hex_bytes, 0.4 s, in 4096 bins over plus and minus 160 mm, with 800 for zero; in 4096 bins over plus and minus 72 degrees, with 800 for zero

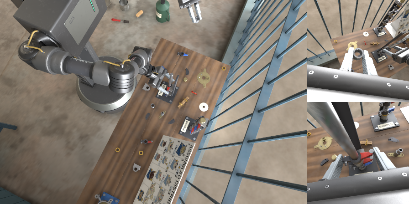R 87 1115 387, 70 64 -32, -42 1 -91, 72. L 210 884 656, 38 65 -66, -87 0 -50, 22. Base. Camera 2016, 0 97 25, 100 0 0

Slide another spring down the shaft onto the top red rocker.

83A81459D8147FD7F534F8F0D02A0D83D7FF7C6FFF800800800
